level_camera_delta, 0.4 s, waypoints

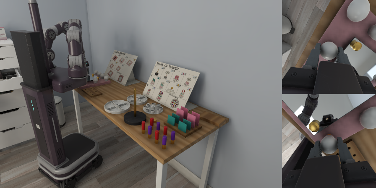R -511 531 1523, 0 100 -1, 98 0 22, 43. L -560 533 1778, 10 98 16, 87 -1 -49, 44. Base. Camera 600, 0 40 92, 100 -1 0

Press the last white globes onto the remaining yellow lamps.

R500507500500500500490 L501507500500500500490 B500500500
